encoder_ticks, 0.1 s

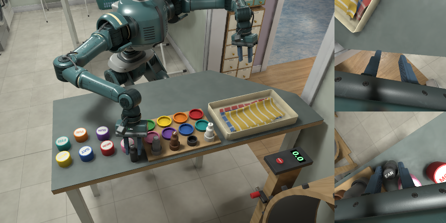R joints 96 76 -101 89 -105 78 -113, 478 -528 50, 18 -24 -95, -78 -62 0, 34. L joints 95 36 -83 91 83 -91 -38, 544 159 144, 24 -1 -97, -97 5 -25, 39. Torso joints 293. Base. Camera 1006 -916 822, -50 55 -67, 75 66 -2
3138,2912,902,3059,857,2935,760,34,3127,2457,1105,3088,2991,1011,1615,39,293,0,0,2048

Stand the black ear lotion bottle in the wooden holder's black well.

3138,2912,902,3059,857,2935,760,30,3127,2457,1105,3088,2991,1011,1615,39,293,0,0,2048
